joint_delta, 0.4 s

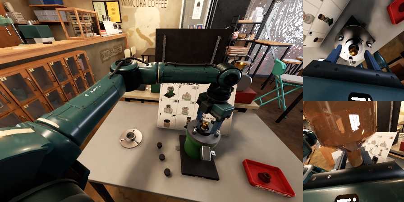R joints 94 76 -104 84 5 73 80, 478 -301 313, 17 98 1, 98 -17 0, 42. L joints 98 11 -92 79 98 -91 28, 486 -4 198, 0 0 -100, -65 -76 0, 69. Torso joints 340. Base. Head 29 35. Camera 107 42 526, 72 39 -57, 48 -88 0

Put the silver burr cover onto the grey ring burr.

R500500500501500499499490 L541527525515534458494513 T501 E500500
